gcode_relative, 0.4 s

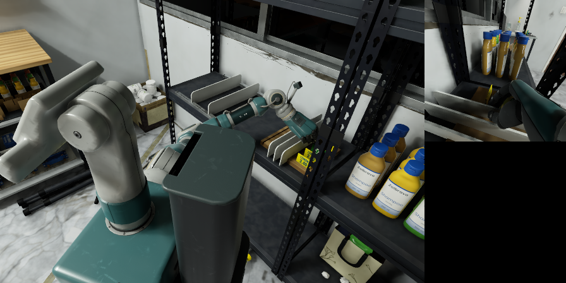R -277 -676 726, -37 -38 -85, -80 59 9, 6, tips 15 35 125, 24 55 125, 6 57 125, -10 40 65, -21 39 59. Base. Camera -159 205 1360, 23 -73 -64, -95 -32 1

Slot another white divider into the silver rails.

G91 G1 X0.0 Y-0.3 Z-0.3 A0.0 B0.0 C0.0 S0.0
M100 (thumb) 0.5 3.2 -1.5
M100 (index) -0.5 -1.9 0.4
M100 (middle) -0.1 -3.4 0.1
